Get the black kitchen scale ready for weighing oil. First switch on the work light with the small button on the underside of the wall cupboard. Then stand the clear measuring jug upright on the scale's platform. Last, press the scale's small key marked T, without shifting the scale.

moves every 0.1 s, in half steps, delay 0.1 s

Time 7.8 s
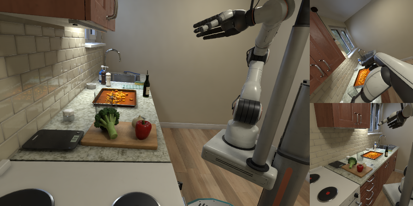C519 R552478471409540509505489599136t521485675i530648677m506649678r482650673l460647646e651503516

hold
Rt510505502i500505498m500501500
Rt552537501i502521490m500513498r500506498l500501499
Rt582580481i505540476m500532493r498517494l496506496
Rt570615452i507548466m500549483r495541479l491514490
Rt513622434i506534473m501551472r494541477l485526478
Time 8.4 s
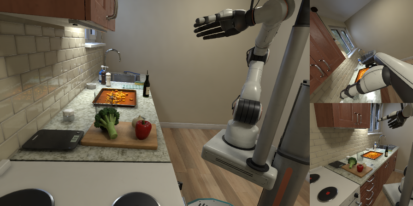C519 R552478471409540509505489599124t575520675i532666669m506664676r482657670l460646646e651503516

Rt475587448m501534475r495534475l487523479
R500500500t473540476i501506493m501513488r498513489l492514486
Rt488509496i499503497m500499501
Rt497488510i490472521m499466523r500483513l499498501
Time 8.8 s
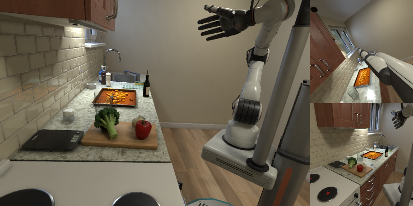C519 R552478471409540509505489599041t586644607i537696647m506715648r475702643l446669628e651503516

Rt490468518i487422537m499392524r503429529l503467518
Rt475450516i490386529m502359473r508373497l515411511
Rt458440500i496410510m503392433r510380442l522394467
Rt459449490i500452496m504457436r506433424l516427438
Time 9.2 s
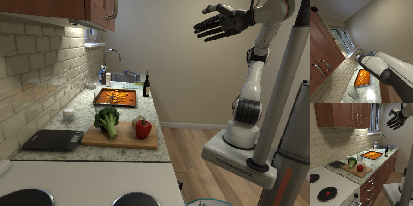C519 R552478471409540509505489599000t572614625i523622682m505605670r479624670l452628648e651503516

Rt472468490l511476453
Rt488488494i501494498l504498484
Rt498499498i501495499l501500494
R496500501t498500498l500501495
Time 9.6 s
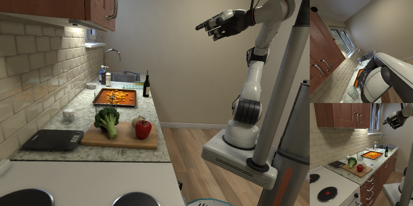C519 R552478471409540509505489599000t533564617i524572678m509562606r485557595l468554590e651503516

R490502500497502500500t498500498
R476508495493506498500i500499500
R461514491488508497500
R443522490481510494500
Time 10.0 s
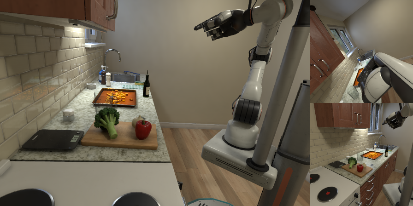C519 R549479470409541510507491599000t530563614i524569677m509562606r485557594l468555585e654501512

R427528492474510494500
R419532495469508495500
R422534502468506496500
R428532510466502495500
